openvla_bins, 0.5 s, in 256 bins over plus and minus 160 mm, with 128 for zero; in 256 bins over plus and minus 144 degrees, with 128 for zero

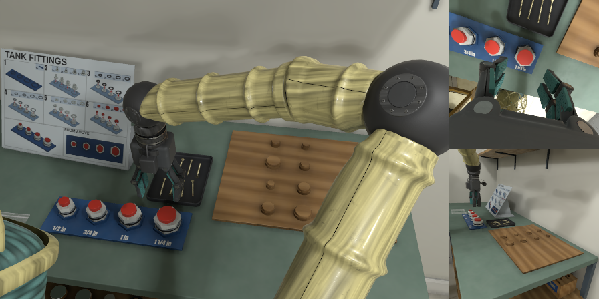R -145 85 953, 1 74 67, 99 9 -12, 70. Base. Camera 869, -1 -74 -67

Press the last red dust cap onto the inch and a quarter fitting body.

126 106 92 128 128 128 160 128 128 128
